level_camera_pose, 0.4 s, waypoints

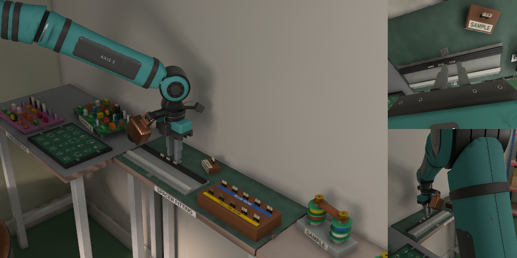R -53 714 1216, 0 100 0, 68 0 -73, 22. Base. Camera 764, 0 46 89, 100 -1 0
R487679554500600500568500427022 B500500500

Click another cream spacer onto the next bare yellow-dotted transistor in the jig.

R487684554
